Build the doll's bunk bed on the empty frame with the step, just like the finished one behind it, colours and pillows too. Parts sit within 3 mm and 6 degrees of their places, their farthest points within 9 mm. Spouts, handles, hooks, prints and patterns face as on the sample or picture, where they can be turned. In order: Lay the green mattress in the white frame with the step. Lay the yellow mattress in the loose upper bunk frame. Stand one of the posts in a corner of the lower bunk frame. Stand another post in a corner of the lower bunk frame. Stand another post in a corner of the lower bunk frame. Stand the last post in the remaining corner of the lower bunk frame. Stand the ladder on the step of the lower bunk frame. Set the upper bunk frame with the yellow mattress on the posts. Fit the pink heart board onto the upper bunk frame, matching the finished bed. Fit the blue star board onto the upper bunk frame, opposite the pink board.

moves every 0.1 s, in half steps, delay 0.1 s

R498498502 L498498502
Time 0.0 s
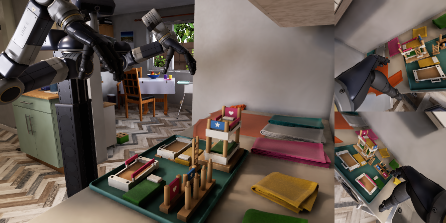C515 R454513401500600500597500474096t515488623i521606624m504606625r487607622l472604602e378519410 L512516480500600500403500526096t515512623i521394624m504394625r487393622l472396602e504482562

Le503512493
Le508530489
Le508534485
L499500504
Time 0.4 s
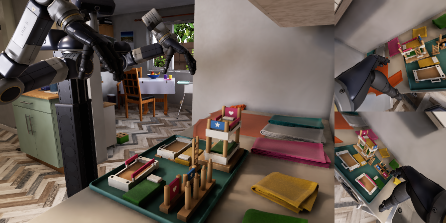C515 R454513401500600500597500474096t515488623i521606624m504606625r487607622l472604602e378519410 L512516480500600500403500526096t515512623i521394624m504394625r487393622l472396602e505485561

hold
hold
hold
B501498496
B504493483
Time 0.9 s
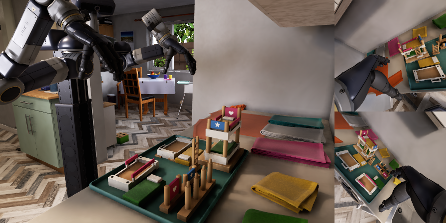C515 R454513401500600500597500474096t515488623i521606624m504606625r487607622l472604602e378519410 L512516480500600500403500526096t515512623i521394624m504394625r487393622l472396602e505487560

B508485466
B511478451
B513473442
B514472438
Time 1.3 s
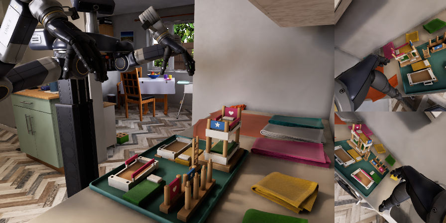C515 R443512391500600500594500465096t515488623i521606624m504606625r487607622l472604602e368519406 L508516465500600500406500535096t515512623i521394624m504394625r487393622l472396602e509487544

B513473440
B511477447
B509483460
B505490477
